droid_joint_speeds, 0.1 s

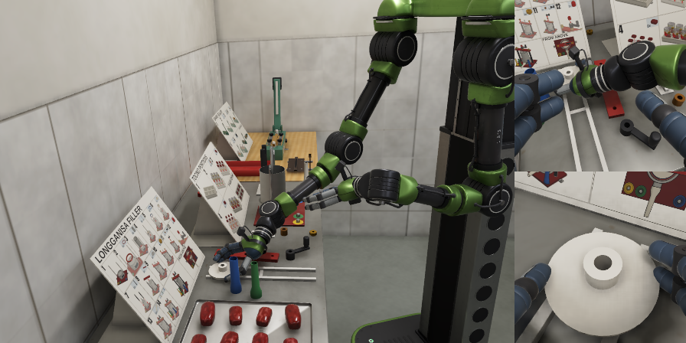R joints -15 27 39 80 -31 10, 751 -6 821, 87 7 -49, 13 -99 10, 78, tips 0 -48 145, 12 46 147, -12 49 147. L joints 5 -14 126 67 -93 31, 481 68 1049, 75 -54 -38, -62 -77 -13, 57, tips 0 38 145, 12 -37 147, -12 -37 147. Torso joints 687. Base. Camera 871 1117 1567, -20 -91 -36, -97 23 -5

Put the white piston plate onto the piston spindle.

[-0.01, -0.12, 0.36, -0.38, -0.04, 0.45, 0.51, 0.000, 0.012, 0.000, 0.000, -0.013, 0.000, 0.000, -0.017, 0.000, 0.00, 0.00, 0.00, 0.00, 0.00, 0.00, 0.54, 0.000, 0.000, 0.000, 0.000, 0.000, 0.000, 0.000, 0.000, 0.000, 0.000, 0.000, 0.000, 0.00]
